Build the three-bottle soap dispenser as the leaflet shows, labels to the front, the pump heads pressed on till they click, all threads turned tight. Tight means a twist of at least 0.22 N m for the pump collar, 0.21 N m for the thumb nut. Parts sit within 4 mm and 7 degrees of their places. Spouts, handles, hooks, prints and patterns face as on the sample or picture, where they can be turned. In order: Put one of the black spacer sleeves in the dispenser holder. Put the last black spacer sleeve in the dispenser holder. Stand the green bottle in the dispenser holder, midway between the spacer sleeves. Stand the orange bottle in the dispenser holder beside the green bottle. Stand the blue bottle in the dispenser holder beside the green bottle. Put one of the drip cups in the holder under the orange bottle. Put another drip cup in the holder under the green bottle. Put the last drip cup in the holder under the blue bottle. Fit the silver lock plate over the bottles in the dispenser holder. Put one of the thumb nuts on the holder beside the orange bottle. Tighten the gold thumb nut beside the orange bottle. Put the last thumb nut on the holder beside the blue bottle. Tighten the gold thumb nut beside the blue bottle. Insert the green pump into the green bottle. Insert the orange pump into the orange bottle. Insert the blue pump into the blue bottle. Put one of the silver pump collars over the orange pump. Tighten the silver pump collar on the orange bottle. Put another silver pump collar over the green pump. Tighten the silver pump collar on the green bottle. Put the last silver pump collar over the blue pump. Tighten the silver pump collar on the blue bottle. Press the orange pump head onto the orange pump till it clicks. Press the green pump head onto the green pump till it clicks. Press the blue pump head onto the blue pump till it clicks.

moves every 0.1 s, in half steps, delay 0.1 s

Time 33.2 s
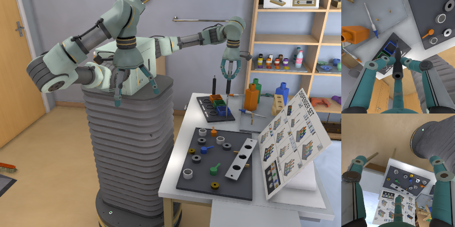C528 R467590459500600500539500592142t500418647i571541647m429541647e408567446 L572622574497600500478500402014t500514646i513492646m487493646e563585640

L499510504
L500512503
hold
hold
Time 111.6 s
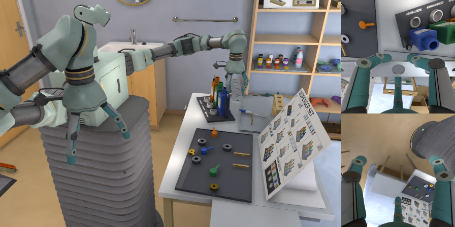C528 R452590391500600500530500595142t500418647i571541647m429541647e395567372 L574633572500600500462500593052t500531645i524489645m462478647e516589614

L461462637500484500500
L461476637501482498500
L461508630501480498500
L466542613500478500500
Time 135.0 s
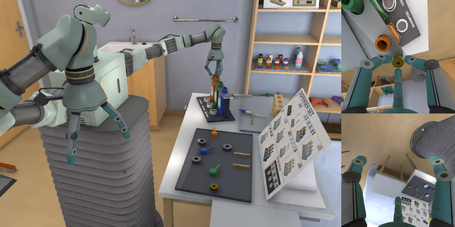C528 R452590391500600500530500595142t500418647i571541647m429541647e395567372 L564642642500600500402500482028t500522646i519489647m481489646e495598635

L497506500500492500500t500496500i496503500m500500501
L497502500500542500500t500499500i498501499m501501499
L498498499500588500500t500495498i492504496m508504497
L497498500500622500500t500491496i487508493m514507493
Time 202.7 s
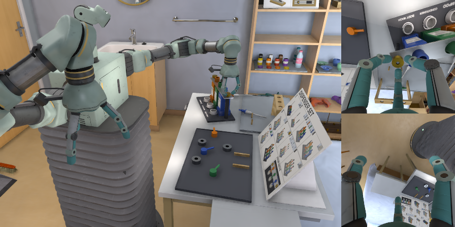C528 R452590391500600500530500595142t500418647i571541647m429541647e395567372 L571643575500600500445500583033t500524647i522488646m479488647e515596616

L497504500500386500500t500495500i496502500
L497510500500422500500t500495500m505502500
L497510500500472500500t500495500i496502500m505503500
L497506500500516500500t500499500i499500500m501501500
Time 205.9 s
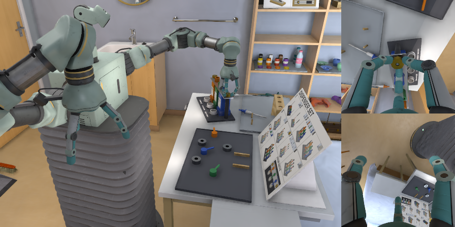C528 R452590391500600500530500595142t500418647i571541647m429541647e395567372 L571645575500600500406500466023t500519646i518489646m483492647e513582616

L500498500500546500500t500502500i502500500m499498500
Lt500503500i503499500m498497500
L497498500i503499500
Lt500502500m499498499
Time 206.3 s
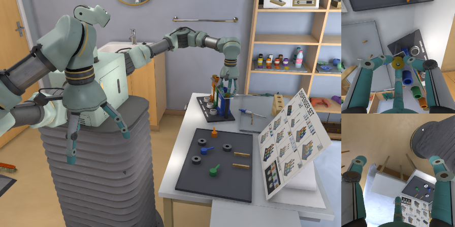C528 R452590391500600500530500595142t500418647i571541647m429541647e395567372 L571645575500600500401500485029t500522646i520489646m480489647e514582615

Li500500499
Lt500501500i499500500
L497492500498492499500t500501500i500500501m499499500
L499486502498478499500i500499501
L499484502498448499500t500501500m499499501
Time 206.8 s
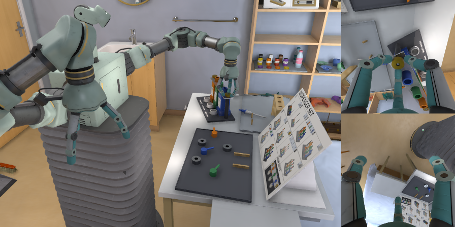C528 R452590391500600500530500595142t500418647i571541647m429541647e395567372 L571644575500600500402500481032t500524646i521488647m479488646e513582616

L499488502500412500500
L497494500500382500500
L497496500500368500500i501500500
L497498500500362500500
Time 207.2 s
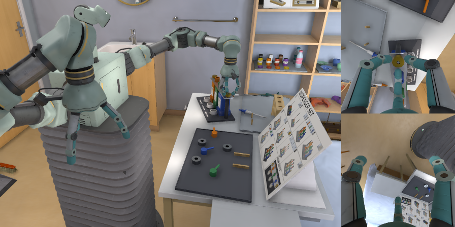C528 R452590391500600500530500595142t500418647i571541647m429541647e395567372 L571643575500600500428500430033t500525646i521488647m479487647e513583616

L497498500500362500500e505508496
L497498500500362500500
L497498500500362500500
L497498500500362500500
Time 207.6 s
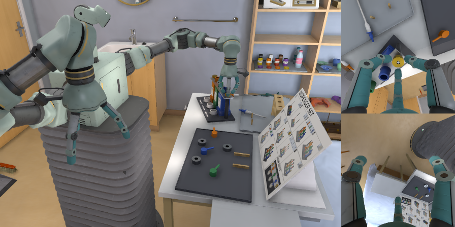C528 R452590391500600500530500595142t500418647i571541647m429541647e395567372 L571643575500600500500500400033t500525646i522488647m479487647e513584616

L499498502500362500500
L499496502500362500500
L499498502500362500500
L497498500500362500500
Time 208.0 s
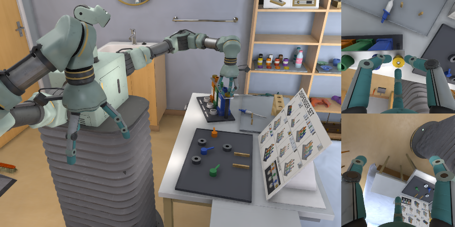C528 R452590391500600500530500595142t500418647i571541647m429541647e395567372 L571643575500600500572500430033t500525646i522488647m479487647e514587616

L497498500500362500500
L497498500500362500500
L497498500500362500500
L497498500500362500500
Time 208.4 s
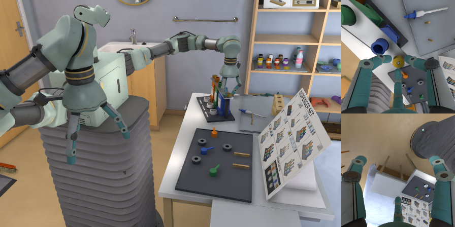C528 R452590391500600500530500595142t500418647i571541647m429541647e395567372 L571643575500600500600500503033t500525646i522488647m479487647e514589616

L497498500500362500500
L499496502500362500500
L499498502500362500500
L499496502500362500500
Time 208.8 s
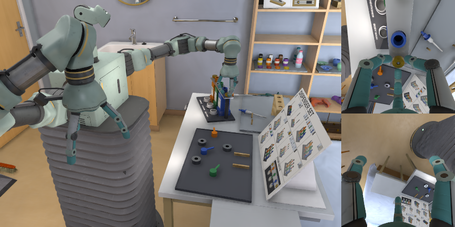C528 R452590391500600500530500595142t500418647i571541647m429541647e395567372 L571643575500600500567500574033t500525646i522488647m479487647e514592616

L497498500500362500500
L497498500500362500500
L497498500500362500500
L497498500500362500500e502514497
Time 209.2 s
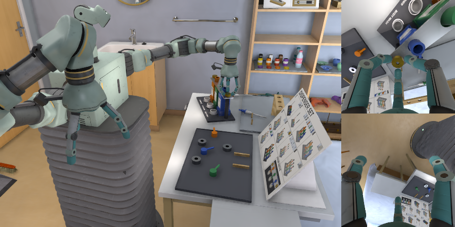C528 R452590391500600500530500595142t500418647i571541647m429541647e395567372 L571643575500600500494500600033t500525646i522488647m479487647e515595616

L498496499500362500500
L498498499500362500500
L498498499500362500500
L499502502500378500500t500495500i495502500m505503500
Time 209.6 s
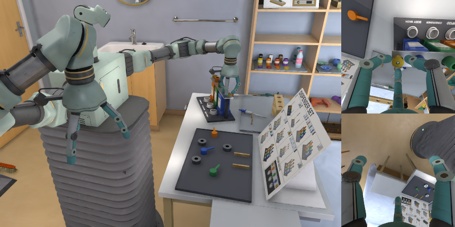C528 R452590391500600500530500595142t500418647i571541647m429541647e395567372 L571643575500600500424500565033t500525646i522488647m479487647e515597616

L499508502500406500500
L499510502500440500500i495503500
Lt500501500m505503500
L497502500500488500500t500495498i493504497m506504497
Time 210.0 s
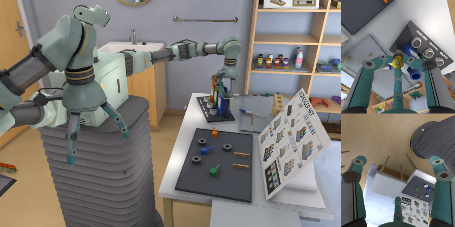C528 R452590391500600500530500595142t500418647i571541647m429541647e395567372 L571644575500600500404500526026t500522647i519490647m483490647e515600615

Lt500487494i483509491m516509491
Lt500479490i474513484m524514484
Lt500484493i479510488m519512488
L499498502498508499500t500486493i481509489m518511489
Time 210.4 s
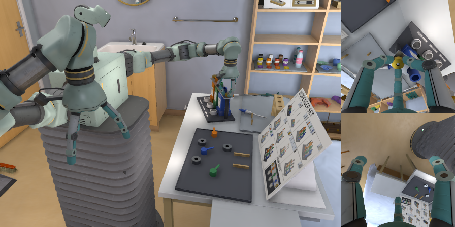C528 R452590391500600500530500595142t500418647i571541647m429541647e395567372 L571644575500600500403500525022t500519646i517491646m484490646e515600615

L499498502498546499500t500486494
L499498502500590500500
L499498502500624500500
L500498500500636500500
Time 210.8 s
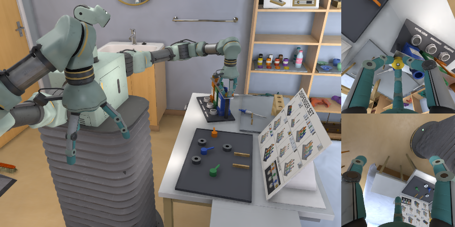C528 R452590391500600500530500595142t500418647i571541647m429541647e395567372 L571645575500600500421500561022t500519646i517491646m483491646e515599616

L500498500498640499500
L498498499498642499500
L498498499498642499500t500485493i480510489m520511488
L498498499501642498500t500483491i478511487m523513486
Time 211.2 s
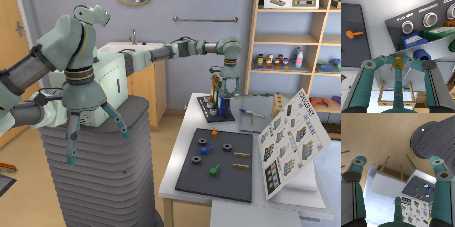C528 R452590391500600500530500595142t500418647i571541647m429541647e395567372 L571645575500600499490501599022t500520646i517491646m483491646e515595616

L498498499501642498500t500481490i475512485m525514484
L498498499501642498500t500483491i478511487m523513486
L497498498500642500500t500481491i475512485m525514484
L497498498500640500500t500480490i474513484m526515483
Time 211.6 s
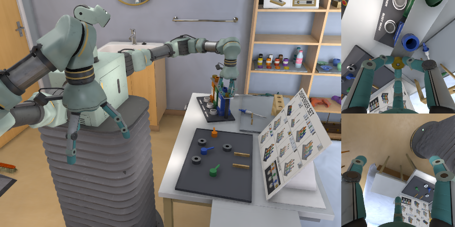C528 R452590391500600500530500595142t500418647i571541647m429541647e395567372 L571645575500600500566500575022t500519646i517491646m483491646e514592616

L497498498500640500500
L495498497500642500500
L494498498500642500500
L494498498500642500500
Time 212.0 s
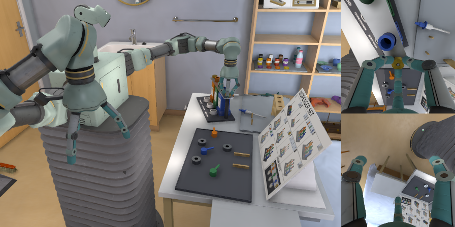C528 R452590391500600500530500595142t500418647i571541647m429541647e395567372 L571645575500600500600500504022t500519646i517491646m484491646e514590616

L494498498500642500500
L494498498500640500500
L494500498500626500500
L496500502499606502500i478519483m527508483
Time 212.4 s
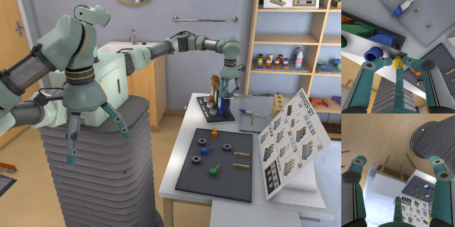C528 R452590391500600500530500595142t500418647i571541647m429541647e395567372 L571645575501600501573500431021t500518646i514486646m483496646e514587616

L496498502499578502500i478521483m528506484
L496498502499554502500
L496498502500538500500t500484492i481520486m526503487
L496498502500532500500t500487494i486518490m521501490
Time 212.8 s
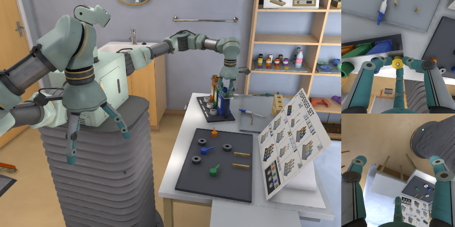C528 R452590391500600500530500595142t500418647i571541647m429541647e395567372 L571645575500600500541500409021t500518646i515487646m483495646e514586616

L496498502500530500500m521500490
L498498503500532500500i484518489
L499498502500548500500t500485492i480519486m522503488
L500500503500568500500t500483491i477520483m524505486
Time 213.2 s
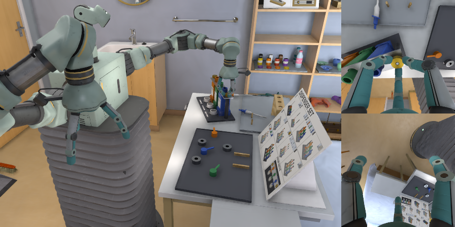C528 R452590391500600500530500595142t500418647i571541647m429541647e395567372 L571645575500600500523500403022t500519646i518489647m485493646e514586616

L500500503498582499500t500481489i474521481m526506484
L500498503498588499500t500481490
L500498503500590500500i476521482m527506484
L500498503500590500500
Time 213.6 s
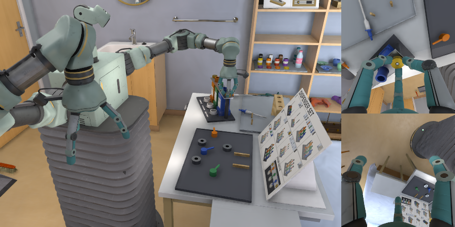C528 R452590391500600500530500595142t500418647i571541647m429541647e395567372 L571645575500600500475500403021t500518645i517488646m485493645e513585617

L500498503500592500500i477522482m527504484
L499498502500588500500
L499498502500572500500i479525483m529502485
L500498500500554500500
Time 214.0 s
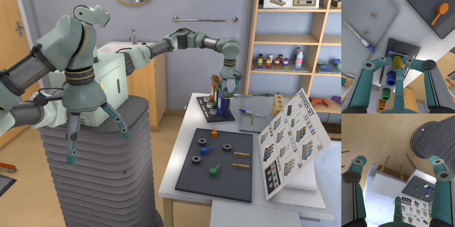C528 R452590391500600500530500595142t500418647i571541647m429541647e395567372 L571645575500600500432500427021t500518645i515485646m484496645e513584616

L500498500500540500500i481528482m529499485
L500498500500534500500m530497485
L499498502500492500500
Li482530482m530495485
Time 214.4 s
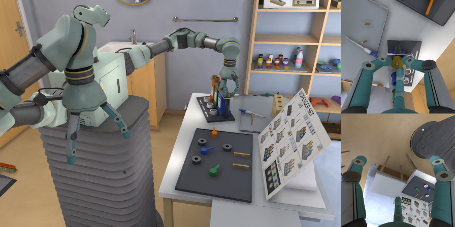C528 R452590391500600500530500595142t500418647i571541647m429541647e395567372 L571645575500600500421500439021t500518645i515485646m484496645e513583616

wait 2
Li481530482m529495486
Lt500489495i485518490m518499492
Lt500498499i498504499m503500499
Lt500501500i501500500m499499500
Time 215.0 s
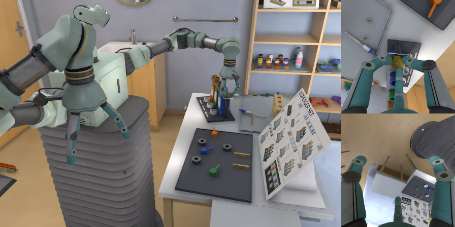C528 R452590391500600500530500595142t500418647i571541647m429541647e395567372 L571645575500600500426500432021t500519646i516486646m484495645e513584616

L498498499t500502500i502499500m498498500
Lt500503500i503499500m498497500
hold
Lt500501500
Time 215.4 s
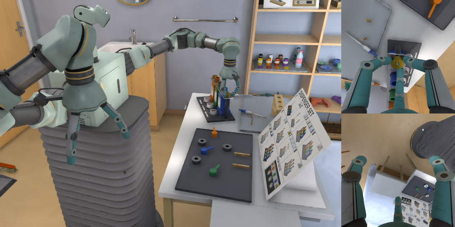C528 R452590391500600500530500595142t500418647i571541647m429541647e395567372 L571645575500600500426500433027t500522646i518485646m481495645e513583616

Lm500497500
Li500501500
Lm500496500
hold
hold
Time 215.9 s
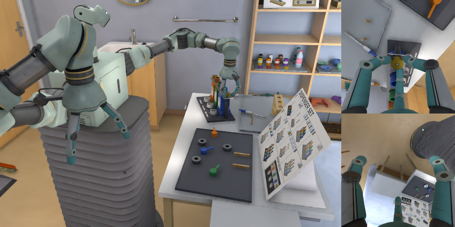C528 R452590391500600500530500595142t500418647i571541647m429541647e395567372 L571645575500600500426500433028t500522646i519485646m481494645e513583616

L500492503500484500500
L503486502500466500500m500496501
L503484502500432500500
L500490500500404500500
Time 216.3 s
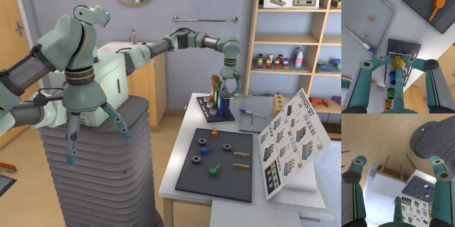C528 R452590391500600500530500595142t500418647i571541647m429541647e395567372 L571643575500600500438500421029t500522646i519485646m481491646e513583616

L497494500500386500500m500501500
L497498500500378500500m500502500
L497498500500376500500m498501500
L499498502500376500500t500501500i501501500m498498500
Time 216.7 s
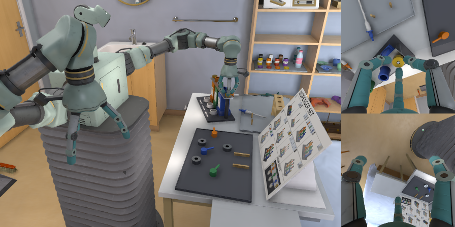C528 R452590391500600500530500595142t500418647i571541647m429541647e395567372 L571643575500600500502500400029t500522646i519485646m481492646e514585616

L497498500500376500500
L497500500500380500500t500498501i498505500m504499501
L497504500500400500500t500497501i497504500m504500501
L497510500500426500500t500496501i497504500
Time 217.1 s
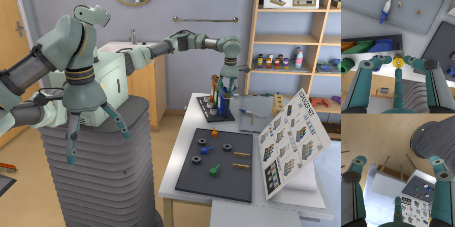C528 R452590391500600500530500595142t500418647i571541647m429541647e395567372 L571643575500600500565500424027t500521647i519489647m482490647e514587616

L499508502500458500500t500499500i496503500m500499500
L499506502t500496498i496503498m505503498
L499502502500494500500t500487494i486508493m515510492
Lt500480490i478513486m524516485
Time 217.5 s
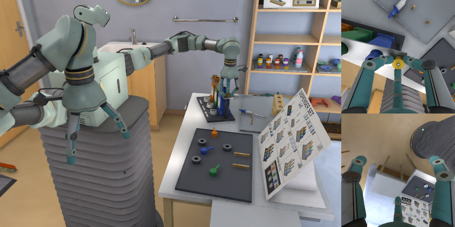C528 R452590391500600500530500595142t500418647i571541647m429541647e395567372 L571645575500600500578500437024t500520647i517490646m483489647e514588616

Lt500478488i475514483m527517482
Lm525517483
L499498502500516500500t500479489i476513484
L499498502500542500500m524518483
L499498502501568498500
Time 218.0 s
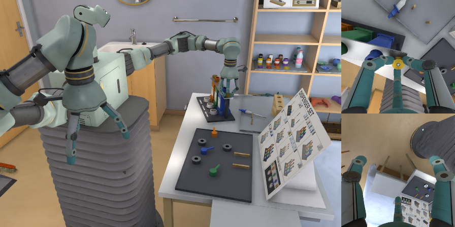C528 R452590391500600500530500595142t500418647i571541647m429541647e395567372 L571645575500600500575500434022t500519646i515490646m484489646e514588616

L499498502501582498500t500485493i484511491m518513489
L498498499500588500500t500484493i485513491m520511489
L498498499500590500500t500482491i485516489m525510486
L498498499500590500500t500479489i485520487m529509483
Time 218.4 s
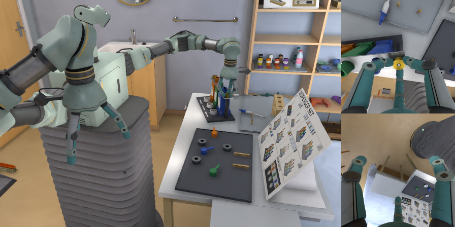C528 R452590391500600500530500595142t500418647i571541647m429541647e395567372 L572645575500600500538500408023t500520646i511486645m480495646e514587616

L496498499500590500500i486524487m531507483
L499498502501580498500t500478489i488527486m530504484
L502496501498562499500i488530486m528500486
L504496501498546499500i490532485m527497487
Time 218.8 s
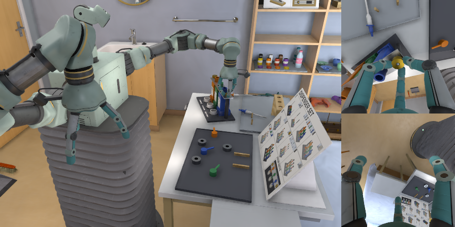C528 R452590391500600500530500595142t500418647i571541647m429541647e395567372 L571645575500600500490500400021t500519646i508482644m484501644e514586616

L504496501498536499500t499479489i491535485m527494488
L502496501501532498500t499479489i492536484m528492487
L502496501501532498500t499479489i490535484m530491487
L502496501501532498500t499480489m531489487
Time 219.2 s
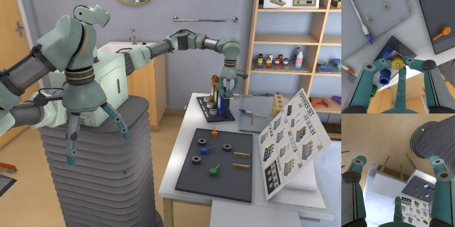C528 R452590391500600500530500595142t500418647i571541647m429541647e395567372 L571645575500600500470500405021t500519646i510483645m483503644e514585616

L499498502500492500500t499480489m531488487
Lt499479488
Lt499479489m531490486
Lt499480490i482531482
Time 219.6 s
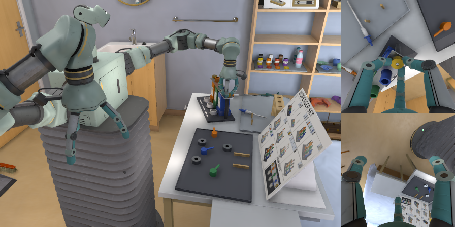C528 R452590391500600500530500595142t500418647i571541647m429541647e395567372 L570645575500600500471500404020t500518645i518488646m485498645e514585616

Lt499480490i480529481
L504498501498502499500t499481490
L504498501498512499500
L504498501498522499500
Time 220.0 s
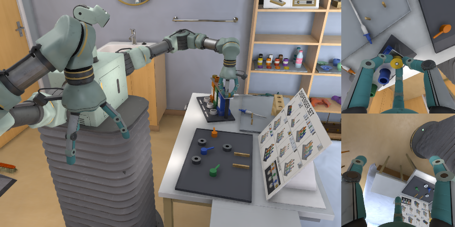C528 R452590391500600500530500595142t500418647i571541647m429541647e395567372 L570645575499600500471499404021t500518646i521490647m486495645e514585616

L504498501498530499500
L504498501500532500500
L504498501501526498500
hold
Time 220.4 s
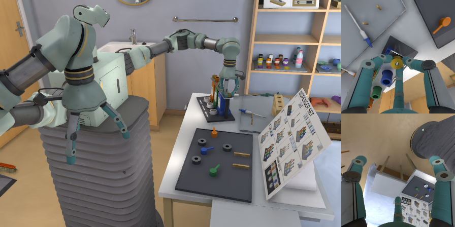C528 R452590391500600500530500595142t500418647i571541647m429541647e395567372 L570645575499600500457499410021t500518646i520489647m485496645e514585616

L503498500
L503498500498504499500t499481490i478529480m529494486
hold
hold
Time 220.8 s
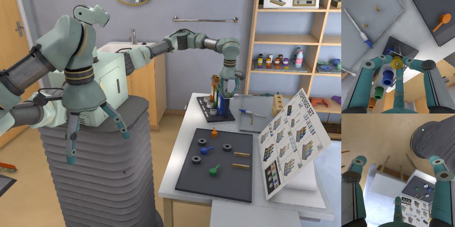C528 R452590391500600500530500595142t500418647i571541647m429541647e395567372 L570645575499600500455499411021t500518646i519488647m485496645e514585616

L499498502500500500500
hold
hold
hold
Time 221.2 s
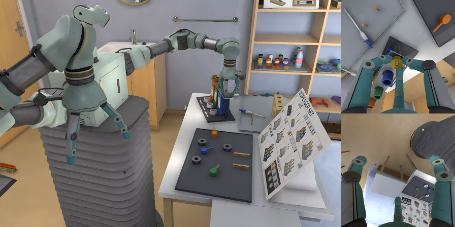C528 R452590391500600500530500595142t500418647i571541647m429541647e395567372 L570645575499600500456500410021t500518646i520489647m485496645e514585616

L499498502500500500500
Lt499481490i477529479m528494487
hold
hold
L499498502500500500500
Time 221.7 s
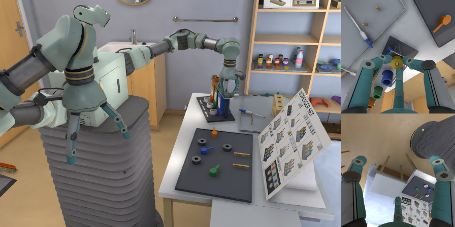C528 R452590391500600500530500595142t500418647i571541647m429541647e395567372 L570645575499600500457500410021t500518646i520489647m485496645e514585616

hold
hold
hold
L502498501498508499500t500485492i479523483m522496490
L503498500498510499500t500494497i492509495m509498497
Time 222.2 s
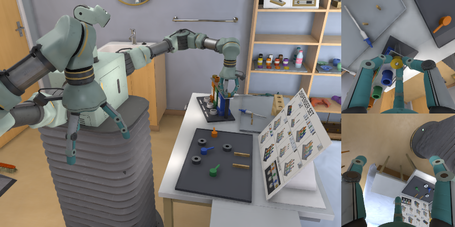C528 R452590391500600500530500595142t500418647i571541647m429541647e395567372 L570645575499600500459500409021t500518646i520489647m485496645e513585616

L503498500498510499500t500501500i501500500m500499500
L502498501t500502500i502500500m499498500
Lt500503500i504500500m499497500
L502496501t500503500i504499500m499497500
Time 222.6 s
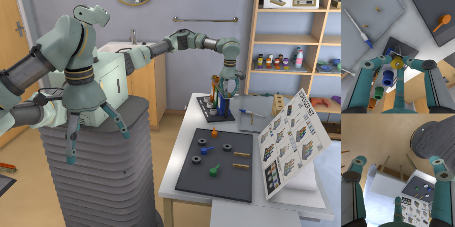C528 R452590391500600500530500595142t500418647i571541647m429541647e395567372 L571645575500600500455500411026t500520646i521487647m481496645e514585616

L499488502i503499500m500497500
L497476500500502500500i501500500
L497458500m501498499
L497444500m501499499
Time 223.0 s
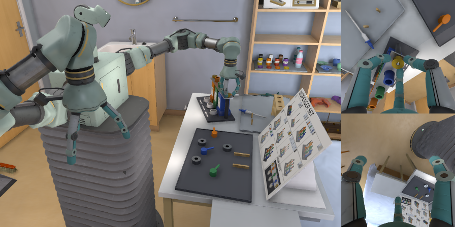C528 R452590391500600500530500595142t500418647i571541647m429541647e395567372 L571643575500600500454499411031t500523646i524487647m480493646e513584616

L497444500i499500500m499498500
L497454500t500501500m498497501
Lt500502501i499500500m498496502
L499488502m498497501
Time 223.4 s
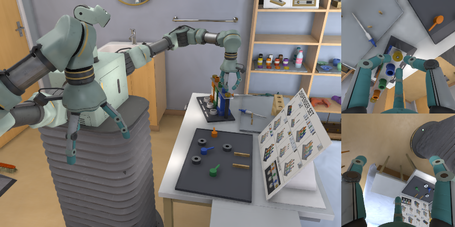C528 R452590391500600500530500595142t500418647i571541647m429541647e395567372 L571635575500600500454499411032t500523646i523487647m480491646e513580615

Li499500500m499498501
hold
Lm500499500
hold
B499501498
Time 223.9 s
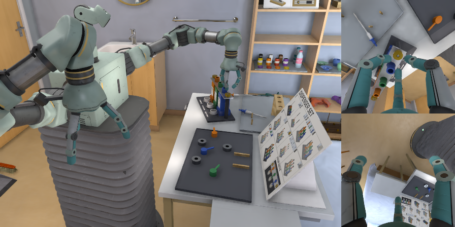C528 R452590391500600500530500595142t500418647i571541647m429541647e395567372 L571634575500600500454499411034t500525647i522487647m479488647e513580615

B498505492
B495512482
B492519472
B490525462
